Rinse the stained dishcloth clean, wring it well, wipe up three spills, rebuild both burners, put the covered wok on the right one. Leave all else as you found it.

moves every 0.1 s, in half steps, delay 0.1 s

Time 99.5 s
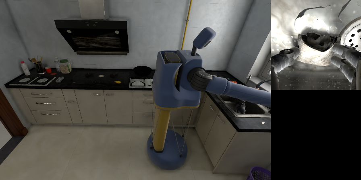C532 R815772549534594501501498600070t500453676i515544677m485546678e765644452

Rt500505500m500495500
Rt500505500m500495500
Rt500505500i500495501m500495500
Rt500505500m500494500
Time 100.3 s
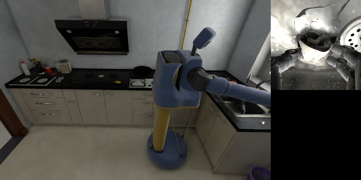C532 R816772549534594501501498600052t500464677i515542678m485535679e765644452

Rt500505500m500493499
Rt500505500m500493499
Rt500506500m500493499
Rt500506499m500493499
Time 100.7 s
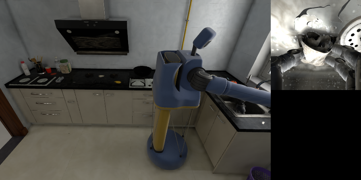C532 R816772549534594501501498600045t500469677i515542678m485532679e765644452

Rt500506499
Rt500506499m500493499
Rt500505500m500498500
Rt500505500m500499499
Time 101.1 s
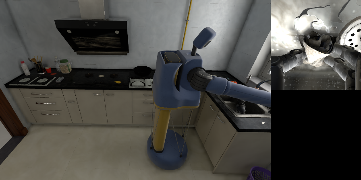C532 R816772549534594501501498600040t500474677i515542678m485530679e765644452

Rt500505500
Rt500506499
Rt500506499m500498499
Rt500506499m500499499
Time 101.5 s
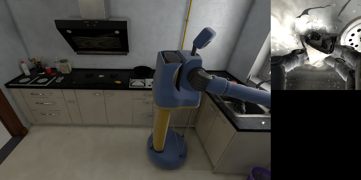C532 R816772549534594501501498600037t500477677i515542678m485532679e765644452

Rt500506500
Rt500506500m500499500
Rt500502499
Rt500511495i500491499m500490498
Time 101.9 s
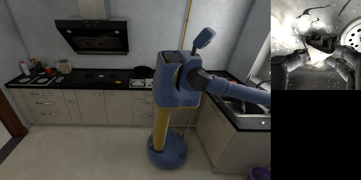C532 R816772549534594501501498600034t500481678i515543678m485534679e765644452

Rt500520490i500483497m500481495
Rt500526487i500477496m500477493
Rt500521490
Rm500480494
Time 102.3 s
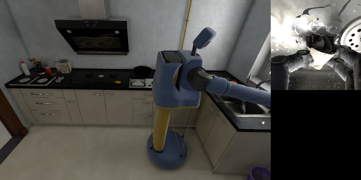C532 R816772549534594501501499600018t500490673i515533676m485528677e765644452

Rt500518491i500486497
hold
Rt500519491i500485497m500480494
hold
